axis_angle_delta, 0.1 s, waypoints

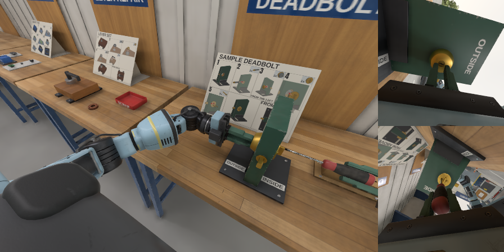R 578 -190 138, 4 100 -3, -76 1 -65, 29. L 557 63 141, -2 -100 0, 0 0 100, 15. Base. Camera 173 44 491, 65 39 -65, 52 -86 0

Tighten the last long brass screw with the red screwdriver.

right position: 0.0 0.0 0.1; rotation: -0.01 -1.00 -0.02 29.4; gripper: 0.0
left position: 0.0 0.0 0.0; rotation: 0.76 0.53 0.37 0.4
base: 0.1 0.0 0.0
